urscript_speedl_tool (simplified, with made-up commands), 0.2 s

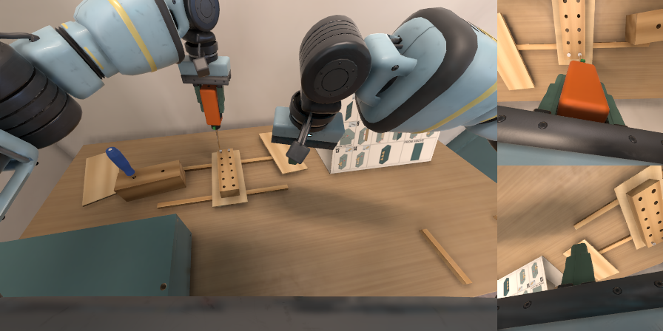R 102 277 254, 2 99 16, -99 0 17, 0. L -102 253 428, 0 100 0, -100 0 8, 42. Base. Head 0 50. Camera 494, 0 77 64, 100 0 0

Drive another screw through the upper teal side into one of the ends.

right: speedl(in_tool([0.000, 0.000, 0.000, 0.00, 0.00, 0.00]), a=5)
right: rq_move(255)
left: speedl(in_tool([-0.001, -0.005, 0.024, 0.00, 0.00, 0.00]), a=5)
left: rq_move(181)
set_base([0.000, 0.000, 0.00])
set_head([0.00, 0.00])
